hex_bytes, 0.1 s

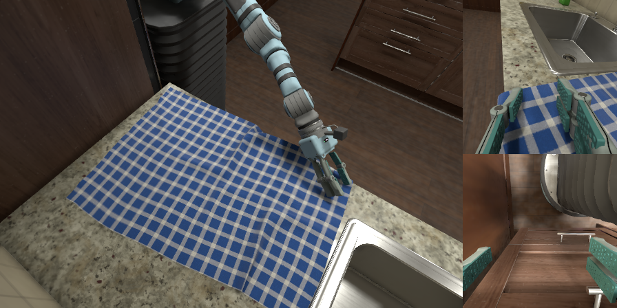R -544 790 1010, 0 100 0, 82 0 -57, 120. L 299 591 287, 49 50 -72, -75 -19 -64, 48. Camera 1527, 3 85 53, 100 -3 0

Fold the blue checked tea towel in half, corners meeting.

8008008008008008000007F27FC80B80080E7FB991
